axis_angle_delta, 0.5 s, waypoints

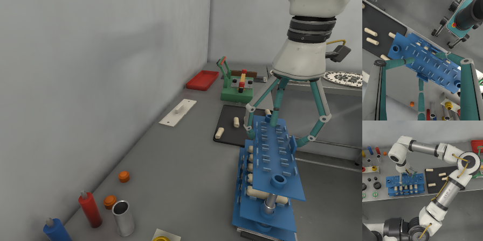R 436 -138 169, 2 -11 -99, -8 99 -11, 75, tips 0 -33 198, 45 20 199, -45 20 199. Base. Camera 488 263 414, 35 -78 -52, -92 -40 -2

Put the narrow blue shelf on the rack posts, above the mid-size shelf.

position: 0.0 0.0 -1.5; rotation: 0.92 -0.38 -0.09 0.1; gripper: 6.0; thumb: 0.0 0.0 0.1; index: -1.5 -0.3 -0.1; middle: 1.5 -0.2 -0.1
base: 0.0 0.0 0.0
